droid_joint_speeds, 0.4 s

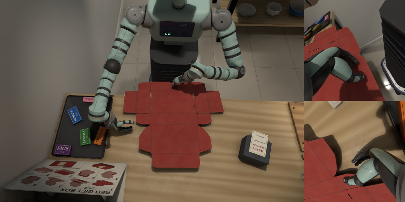R joints 65 33 -6 45 112 -122 120, 629 -213 922, -18 94 -28, 26 -23 -94, 44, tips 13 11 104, 18 67 105, 4 68 106. L joints 43 35 -42 127 99 -107 41, 319 41 865, -23 10 -97, -25 96 16, 30, tips 13 -18 104, 18 -60 105, 4 -60 105. Torso joints 221. Base. Camera 961 -50 1924, -43 -6 -90, -8 100 -3

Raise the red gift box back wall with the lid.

[0.00, -0.01, 0.00, 0.00, 0.00, 0.00, 0.01, 0.46, 0.000, 0.000, 0.000, 0.000, 0.000, 0.000, 0.000, 0.000, 0.000, 0.00, 0.00, 0.00, 0.00, 0.00, 0.00, 0.00, 0.63, 0.000, 0.000, 0.000, 0.000, 0.000, 0.000, 0.000, 0.000, 0.000, 0.000, 0.000, 0.000, 0.000]
